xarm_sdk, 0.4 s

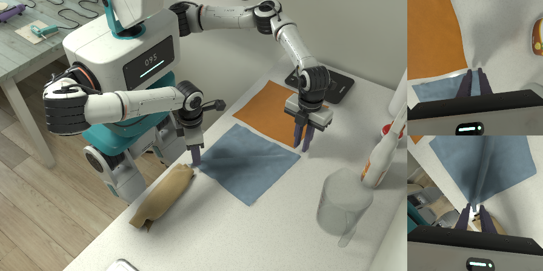R 371 -70 958, 0 6 -100, 75 -67 -4, 27. L 597 173 953, 3 0 -100, 100 -6 3, 19. Base. Camera 864 -595 1837, -44 51 -74, 77 64 -3
right.set_servo_cartesian([371.3, -69.6, 958.3, -177.8, -2.5, 48.2])
right.set_gripper_position(180)
left.set_servo_cartesian([596.5, 172.9, 953.4, 178.1, 0.0, 86.7])
left.set_gripper_position(125)
base.move(0.0, 0.0, 0.0)

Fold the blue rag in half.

right.set_servo_cartesian([400.0, -68.3, 971.7, -177.8, -3.5, 59.7])
right.set_gripper_position(207)
left.set_servo_cartesian([574.8, 167.0, 963.0, 179.1, 1.6, 89.5])
left.set_gripper_position(198)
base.move(-0.1, 0.0, 0.0)
